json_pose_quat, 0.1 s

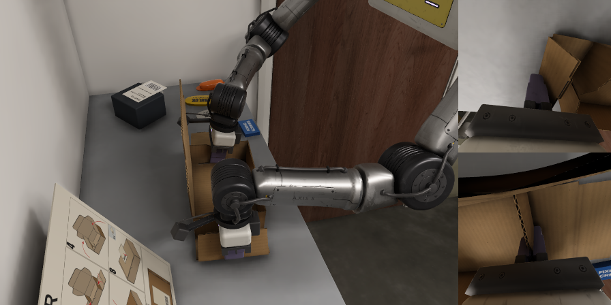R 508 -98 18, 19 -4 -98, -21 -98 0, 3. L 578 224 45, 0 2 -100, -23 -97 -2, 0. Base. Camera 743 689 686, -25 -74 -62, -94 33 -1
{"right": {"position": [0.508, -0.098, 0.018], "rotation": [0.011, 0.989, -0.107, 0.097], "gripper": 0.003}, "left": {"position": [0.578, 0.224, 0.045], "rotation": [0.008, -0.993, 0.114, 0.002], "gripper": 0.000}, "base": [0.000, 0.000, 0.000]}

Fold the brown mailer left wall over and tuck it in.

{"right": {"position": [0.505, -0.099, 0.008], "rotation": [0.013, 0.989, -0.105, 0.101], "gripper": 0.005}, "left": {"position": [0.574, 0.213, 0.062], "rotation": [0.005, -0.994, 0.114, -0.001], "gripper": 0.015}}
